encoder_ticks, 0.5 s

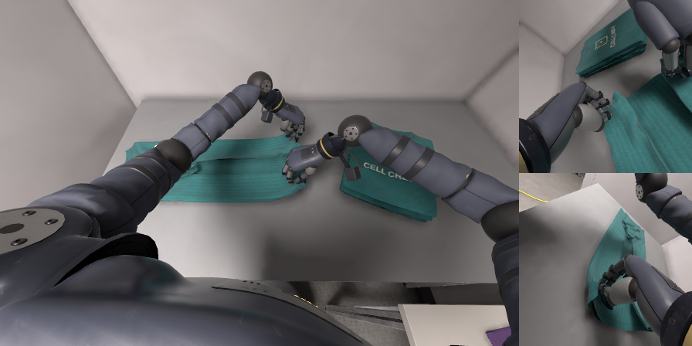R joints 66 29 -80 95 96 -63 -48, 446 2 78, -1 0 -100, -29 96 0, 0, tips 16 45 121, 20 60 126, 4 57 125, -13 52 121, -27 53 110. L joints 51 17 -42 70 69 -74 -44, 616 56 80, 1 -4 -100, -29 96 -4, 0, tips 19 -46 121, 23 -59 126, 4 -55 125, -13 -50 121, -27 -52 109. Torso joints 704. Base. Head 17 57. Camera 117 21 601, 52 16 -84, 29 -96 0
2795,2376,1133,3134,3137,1331,1499,0,16,45,121,20,60,126,4,57,125,-13,52,121,-27,53,110,2632,2246,1572,2840,2839,1208,1550,0,19,-46,121,23,-59,126,4,-55,125,-13,-50,121,-27,-52,109,704,0,0,2048,2243,2701

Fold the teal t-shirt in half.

2799,2377,1135,3137,3139,1327,1502,0,20,74,104,19,34,115,4,46,120,-13,51,121,-27,52,110,2632,2248,1575,2845,2842,1207,1552,0,20,-74,104,19,-35,115,5,-46,120,-13,-51,121,-27,-52,109,704,0,0,2048,2241,2701
